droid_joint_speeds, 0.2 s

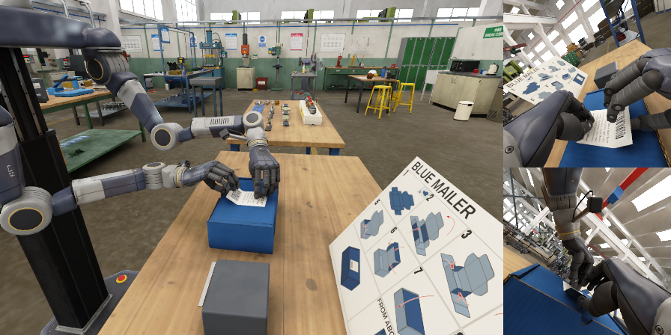R joints -57 7 15 82 -98 -46 95, 545 6 911, 83 -6 -56, 55 -4 83, 18, tips 15 29 125, 21 62 125, 4 62 125, -13 62 121, -27 64 109. L joints -10 48 15 49 43 -79 -66, 618 2 899, 1 -35 -94, -42 85 -32, 0, tips 14 -47 122, 21 -53 126, 4 -49 124, -13 -51 121, -27 -53 109. Torso joints 601. Base. Camera 694 -619 1262, -14 90 -41, 99 15 0

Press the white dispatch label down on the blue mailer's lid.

[-0.01, 0.00, 0.00, 0.00, 0.00, -0.01, 0.01, 0.82, 0.000, 0.000, 0.000, 0.000, 0.000, 0.000, 0.000, 0.000, 0.000, 0.000, 0.000, 0.000, 0.000, 0.000, 0.000, 0.00, 0.00, 0.00, 0.00, 0.00, 0.00, 0.00, 1.00, 0.000, 0.000, 0.000, 0.000, 0.000, 0.000, 0.000, 0.000, 0.000, 0.000, 0.000, 0.000, 0.000, 0.000, 0.000, 0.000, 0.000, 0.000, 0.00]
